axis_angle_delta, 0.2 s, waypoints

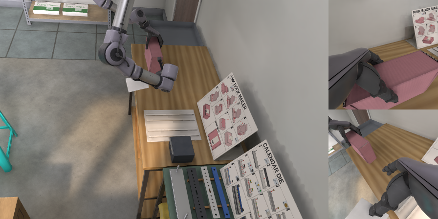R 160 -260 1020, -59 38 -71, 77 51 -38, 96, tips 16 -8 123, 26 106 124, 5 106 125, -11 40 66, -27 38 59. L 231 93 975, 2 -45 -89, -100 2 -4, 69, tips 19 3 125, 24 -81 126, 5 -80 126, -14 -80 123, -36 -83 107. Base. Camera -143 -1374 2039, 23 64 -73, 97 -19 14

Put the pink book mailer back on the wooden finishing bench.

right position: 0.0 0.0 0.0; rotation: 0.10 -0.63 -0.77 0.1; thumb: 0.1 0.0 0.0; index: 0.0 -0.1 0.0; middle: 0.0 -0.1 0.0; ring: 0.0 0.0 -0.1; little: 0.0 0.0 0.0
left position: 0.0 0.0 0.0; rotation: -0.74 0.67 0.03 0.1; gripper: 5.4; thumb: 0.0 -2.9 0.2; index: -0.1 2.2 -0.4; middle: 0.2 1.3 -0.3; ring: 0.2 0.8 -0.1; little: -1.1 0.2 0.0
base: 3.3 -0.9 3.4
